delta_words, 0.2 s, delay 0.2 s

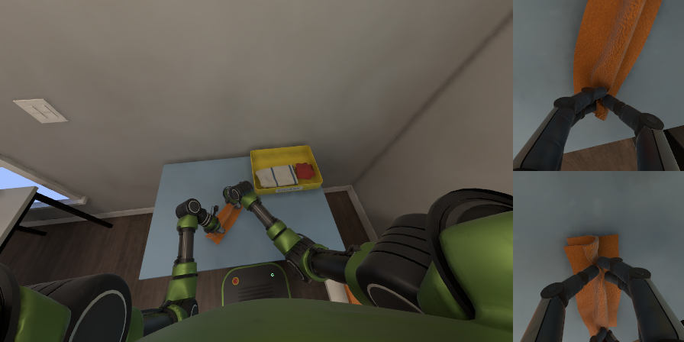R -121 878 371, 0 100 0, 88 0 -48, 1, tips 0 -8 144, 12 6 147, -12 14 144. L -205 878 231, 0 100 0, 95 0 -31, 0, tips 0 14 143, 12 3 146, -12 -6 144. Base. Head -8 56. Camera 1712, 0 83 56, 100 0 0

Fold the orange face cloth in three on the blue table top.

R right 18 down 23 near 10 cw 1 close 1t500511495i500488495m500498499 L right 14 down 22 near 8 cw 2t500495497i500507497m500502499 B500500500
